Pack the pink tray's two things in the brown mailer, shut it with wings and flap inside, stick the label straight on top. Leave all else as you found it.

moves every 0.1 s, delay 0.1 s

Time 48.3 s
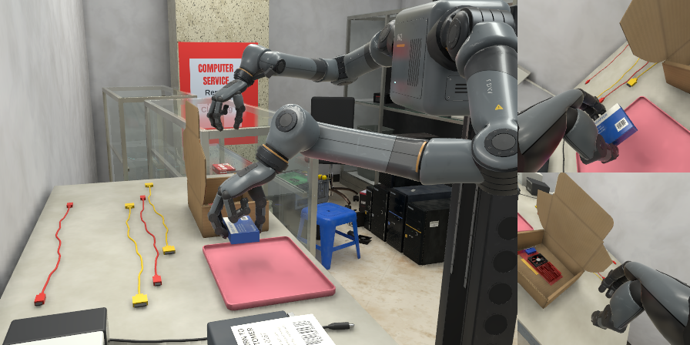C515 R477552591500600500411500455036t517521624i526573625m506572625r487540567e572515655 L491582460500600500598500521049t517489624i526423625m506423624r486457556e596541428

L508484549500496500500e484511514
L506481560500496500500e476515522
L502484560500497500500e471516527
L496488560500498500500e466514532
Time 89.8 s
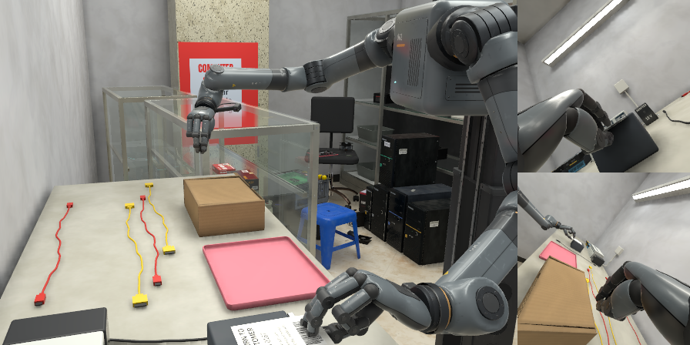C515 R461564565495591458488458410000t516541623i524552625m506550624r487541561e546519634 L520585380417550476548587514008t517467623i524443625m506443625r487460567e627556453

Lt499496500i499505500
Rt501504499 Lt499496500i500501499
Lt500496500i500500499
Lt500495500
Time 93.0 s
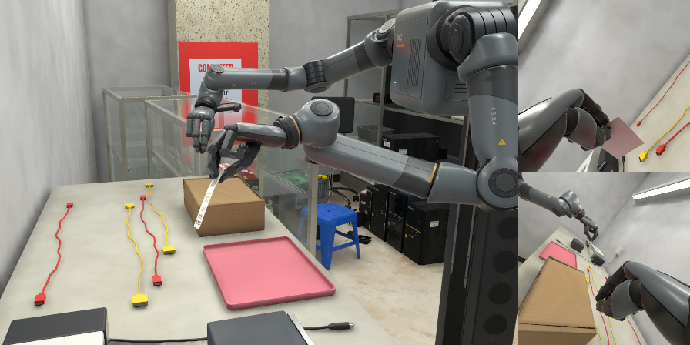C515 R461564565495591458488458410000t516541623i524552625m506550624r487541561e546519634 L481554458445575462578562508000t517460622i524448624m506447624r487458557e609559451

L497502560503501505500e490510531
L500502560503501507500e494508530
L502503560504501508500e495506526
L503503560504502509500e489502513
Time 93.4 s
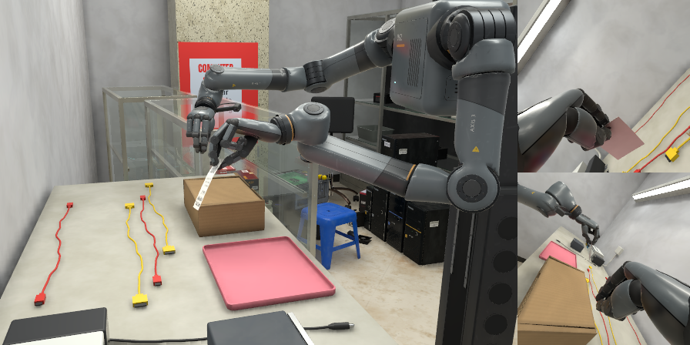C515 R461564565495591458488458410000t516541623i524552625m506550624r487541561e546519634 L479555485439571466573568510000t517460622i524448624m506447624r487458557e603563465

R500500500 L503504559504502509500e481499505
L502505558504501508500e476498506
L502504559505501508500e469496507
L503504557504501508500e462493505
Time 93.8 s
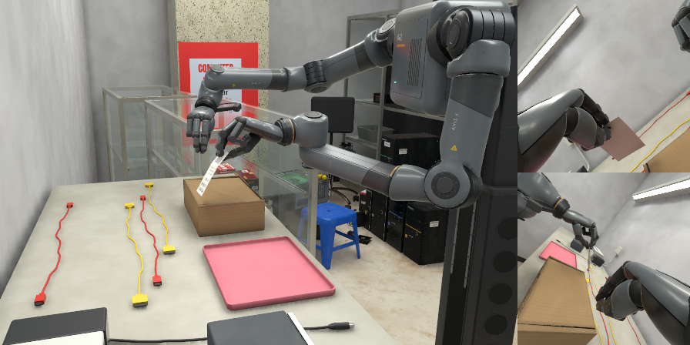C515 R461564565495591458488458410000t516541623i524552625m506550624r487541561e546519634 L480556511429564471563576514000t517460622i524448624m506447624r487458557e595563470

L503504554503501508500e460491508
L502503541503501506500e473494513
L501501523e488497511
L501500508e497499505
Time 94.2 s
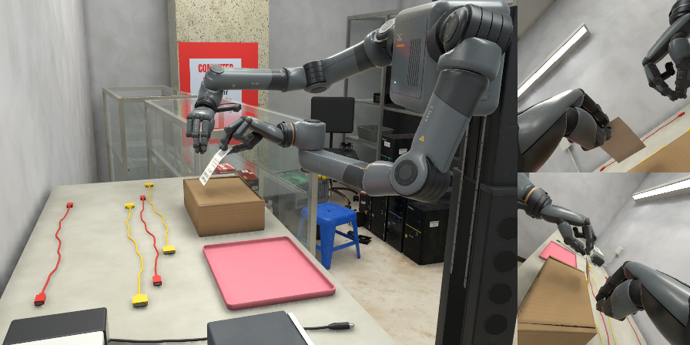C515 R460564565495591458488458410000t516541623i524552625m506550624r487541561e546519634 L480558533422558475555582517000t517460622i524448624m506447624r487458557e580560474

Le500500501
L500500500
hold
hold
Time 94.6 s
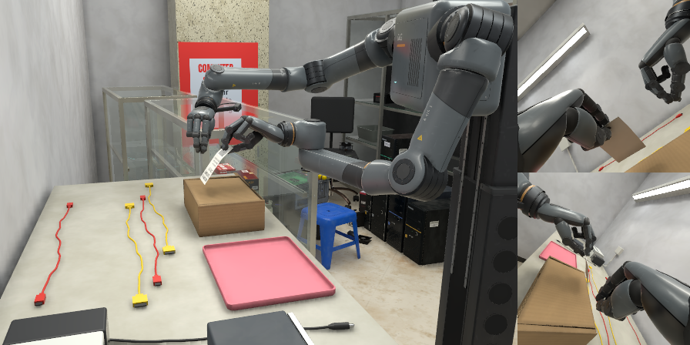C515 R461564565495591458488458410000t516541623i524552625m506550624r487541561e546519634 L480557534422558475555582517000t517460622i524448624m506447624r487458557e580560475

R503502492 L500514500501500501500
R506504483 L501528499
R507506479 L503528499500500501500
R506506479 L505522500
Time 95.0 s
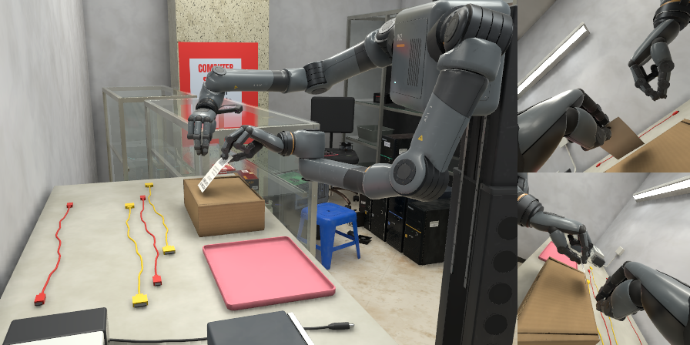C515 R462565561495591458488457410000t516541623i524552625m506550624r487541561e547520634 L480565534422557476555582518000t517460622i524448624m506447624r487458557e580560475

R506506481 L507518502
R506505481e499501498 L508517503
R507506481 L508515503
R507505481 L507515502
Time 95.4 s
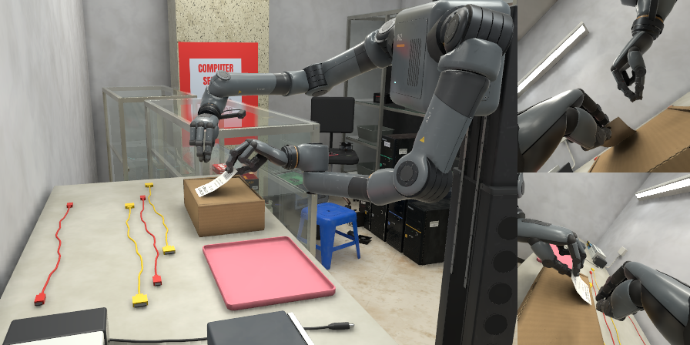C515 R465568552495591458488458410000t516541623i524552625m506550624r487541561e546521632 L483573535422557475554582517000t517460622i524448624m506447624r487458557e582561475

R506506480 L506514501m500503499r500499500
R505505481 L505512501
R503503489 L503507501
hold
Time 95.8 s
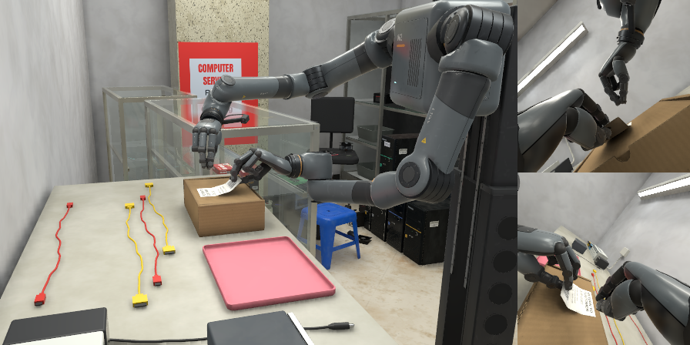C515 R467570544495591458488458410000t516541623i524552625m506550624r487541561e546523630 L486579535422557476554582517000t517460622i524448624m506447624r486457557e584562476

R501500500
hold
hold
R506506486 Lt502494498i500505498m500502499
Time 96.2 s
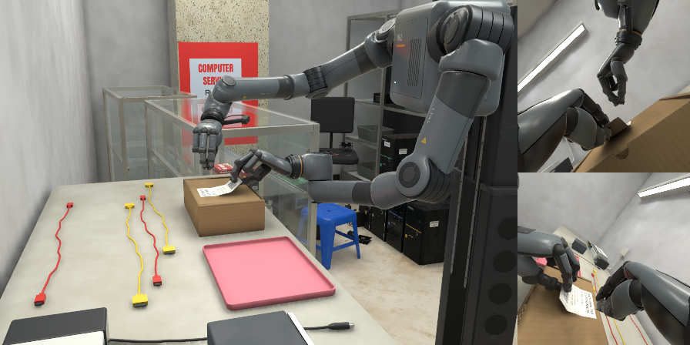C515 R467570544494591458488458410000t516541623i524552625m506550624r487541561e546523630 L486579535422557476554582517000t517460622i524448624m506447624r486457557e584562476

R511512473 Lt501498499i500502499m500501499
R512515472 Lt500501500i500499500m500499500
R510516480e498505493 Lt500501500i500499500m500498500
R507516490 Lt500502500i500498500m500498500
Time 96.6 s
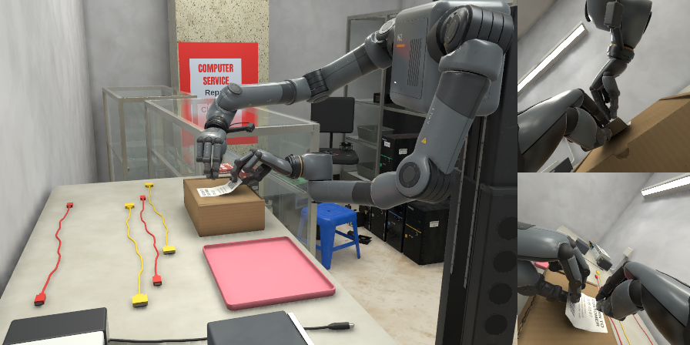C515 R472575534495591458488458410000t516541623i524552625m506550624r487541561e546526627 L486579535422557476554582517000t517461622i524447625m506446624r486457557e584562476

R504514497 Lt500503500i500497500m500497500
R503513500 Lt500507500i501493500m500493500r500501501
R501511500 Lt500510501i501491500m500493501r500501505
R500511501t501503499 Lt500510501
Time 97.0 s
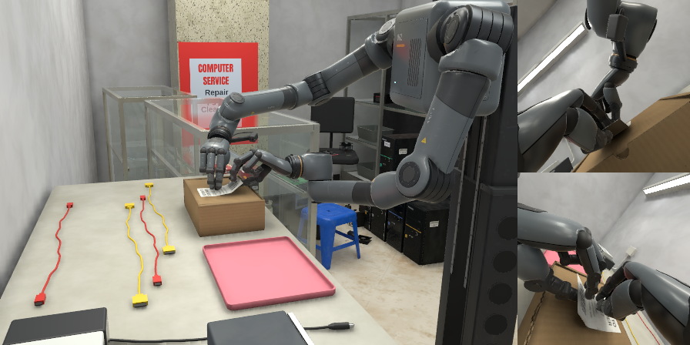C515 R473581532494590458488457410000t517541623i524552625m506550624r487541561e546528626 L486579535422557476554582517009t517467623i524443624m506441624r486457557e584562476

R501512501501499500500t501504499i500496499m500498499r500500501 Lt500507500r500501505
R501514500t501508498i499493498m500496498r500500499 Lt500504500m500499500r500501505
R501516499t501509497i499490497m500494497r500500498 Lm500499500
R501516497i499490496 L500500500t500499500r500501503
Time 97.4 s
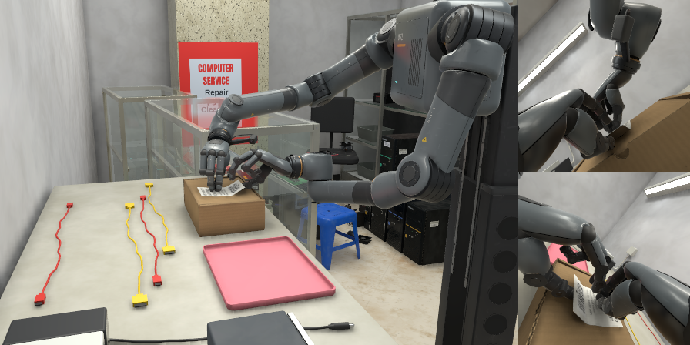C515 R473582533494590458489457410000t517546622i524555626m506551625r487542561e546529625 L486579535421557475554582517022t517476624i525437624m506437625r487459564e583562476

Rr500501497 L500500499r500501502
Lt501498500
Lt500497500
R501515497 Lt500497500
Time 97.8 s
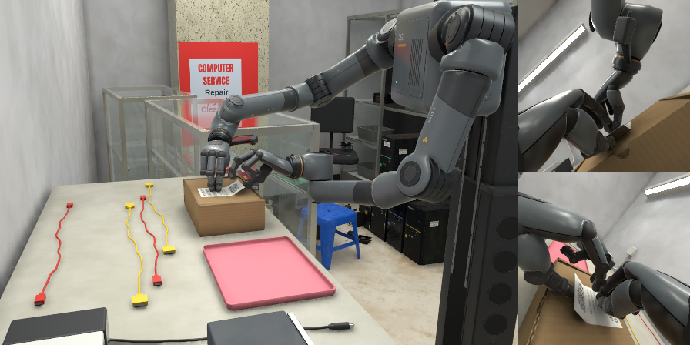C515 R473583533494590458489457410000t517547621i524555626m506550624r486542557e546530625 L486579535421557476554582517022t517475624i525437624m506437625r487460567e583562476

Rr500500499 L502500500t500497500
L505500501t500497500
L507499502
L508498503t499496499
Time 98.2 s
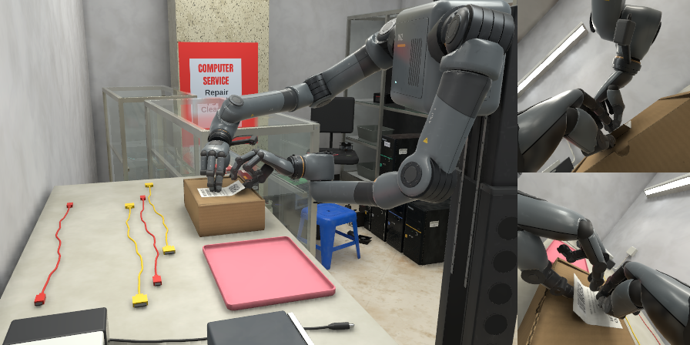C515 R473583533494590458489457410000t517548621i524555626m506550624r486542556e546530625 L487579536422557475554582517020t518474624i525437624m506437625r487460567e584562476

L510497504
R501515500 L511497505t499496498
L511497506
R499515502501501499500 L510497506
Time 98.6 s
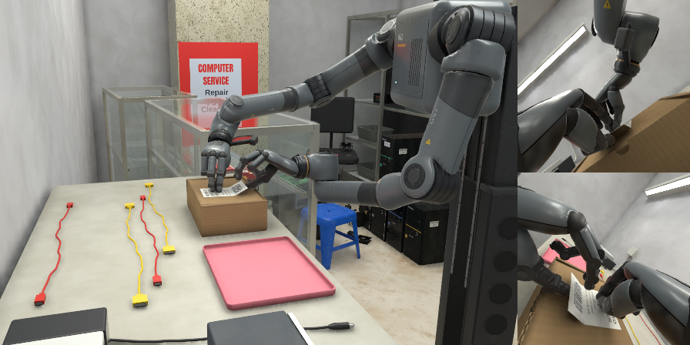C515 R474583532494590457489457410000t518548621i524556626m506549623r486542556e546530624 L490579536422557475554582517019t516472624i525437624m506437625r487460567e586562476

L507498504t500499499
hold
L496502500t500500501
Lt500500501
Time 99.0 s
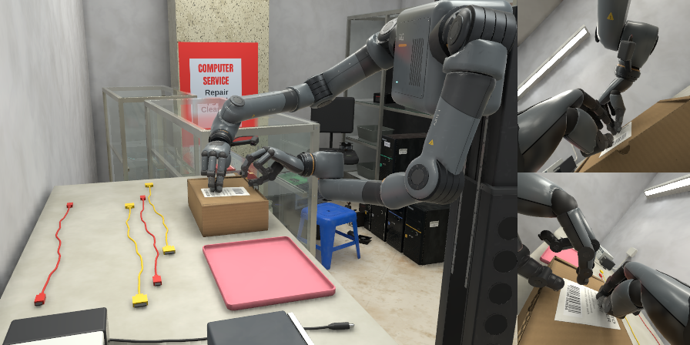C515 R474583532493590457489457411000t518548621i524556626m506550623r486542556e546530624 L494578537421557475554582517017t517470623i525437624m506437625r487460567e588563476

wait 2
L496502500
L495503500
L495503500
hold
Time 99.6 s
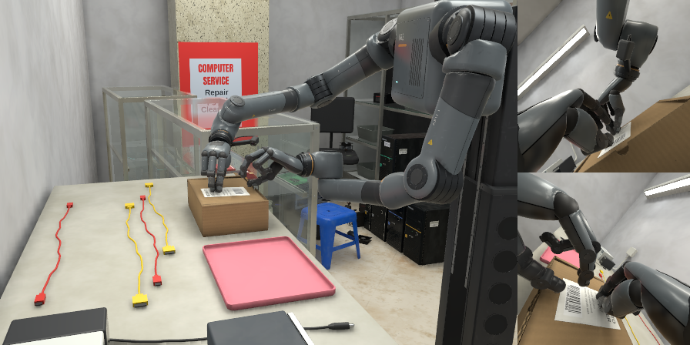C515 R474583532493590457489457411000t518548621i524556626m506550623r486542556e547530624 L493578538421557476554582517017t517470624i525437624m506437625r487460567e587563476

hold
R498505502 L505491501
R496497501 L512481501500500499500
R489495498 L515478488501500496500
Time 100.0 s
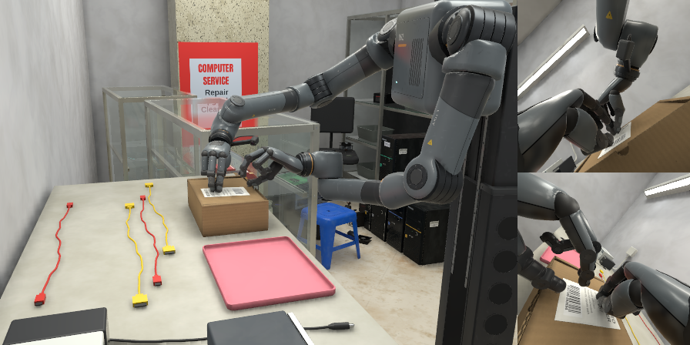C515 R474583532494590458489457410000t517548621i524556626m506550624r486542556e547530625 L494577538421557476554582517017t517470624i525437624m506437625r487460567e588563476

R484496496 L517478471502500492500
R488502496 L517480458503500490500e524498466
R496509496 L515482452504499489500e524495464
R507508501 L513484450504499489500
